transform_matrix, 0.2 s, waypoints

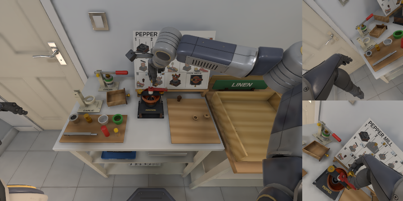R 559 -7 211, -1 1 -100, 99 16 -1, 11, tips 15 33 124, 24 59 126, 6 59 125, -10 42 56, -22 42 51. L 328 480 197, 0 0 -100, -100 0 0, 96, tips 15 12 123, 21 -106 124, 4 -106 125, -13 -107 122, -28 -104 102. Base. Head 0 49. Camera 112 3 579, 66 0 -75, 0 -100 0
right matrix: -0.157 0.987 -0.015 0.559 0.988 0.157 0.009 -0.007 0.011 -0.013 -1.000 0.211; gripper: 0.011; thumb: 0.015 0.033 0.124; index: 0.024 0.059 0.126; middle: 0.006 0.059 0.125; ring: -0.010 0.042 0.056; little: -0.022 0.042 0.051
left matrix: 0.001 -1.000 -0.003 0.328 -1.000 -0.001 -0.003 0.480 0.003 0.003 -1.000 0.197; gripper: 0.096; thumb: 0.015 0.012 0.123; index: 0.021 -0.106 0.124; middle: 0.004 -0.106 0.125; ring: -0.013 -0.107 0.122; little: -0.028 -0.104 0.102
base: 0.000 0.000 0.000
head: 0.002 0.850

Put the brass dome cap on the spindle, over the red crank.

right matrix: -0.157 0.988 -0.010 0.561 0.988 0.157 0.012 -0.006 0.013 -0.008 -1.000 0.199; gripper: 0.000; thumb: 0.017 0.047 0.120; index: 0.022 0.050 0.123; middle: 0.006 0.052 0.122; ring: -0.010 0.041 0.057; little: -0.021 0.041 0.052
left matrix: 0.001 -1.000 -0.002 0.328 -1.000 -0.001 -0.002 0.478 0.002 0.002 -1.000 0.197
base: 0.000 0.001 0.000
head: 0.005 0.849
